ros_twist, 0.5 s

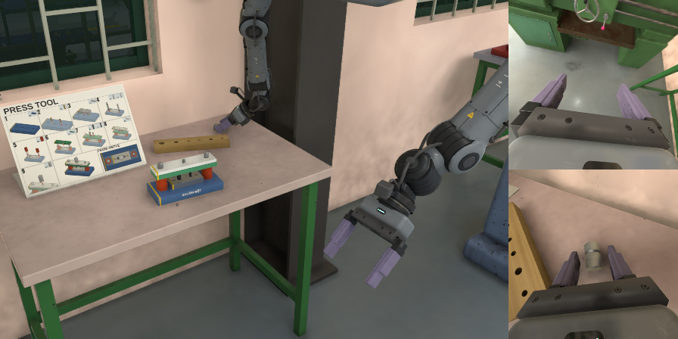R -99 -630 22, 37 -69 -62, -88 -47 0, 53. L 528 378 260, 73 -13 -67, -18 -98 0, 94. Base. Camera 1185 748 854, -64 -60 -48, -69 73 1

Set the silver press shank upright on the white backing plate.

right_twist: {linear: {x: 0.000, y: 0.000, z: 0.000}, angular: {x: 0.00, y: 0.00, z: 0.00}}
right_gripper: {position: 0.017}
left_twist: {linear: {x: 0.000, y: 0.000, z: 0.000}, angular: {x: 0.00, y: 0.00, z: 0.00}}
left_gripper: {position: 0.094}
cmd_vel: {linear: {x: 0.000, y: 0.000}, angular: {z: 0.000}}
